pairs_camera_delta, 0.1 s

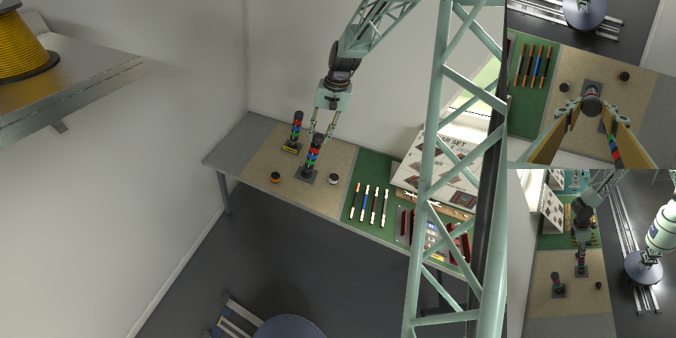R 298 -150 897, 0 64 77, -94 -26 22, 48. Camera 873, 0 -64 -77

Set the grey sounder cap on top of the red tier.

position x=+0 y=+4 z=+5 rotation rx=+0.0 ry=+0.0 rz=+0.1 grip=-8
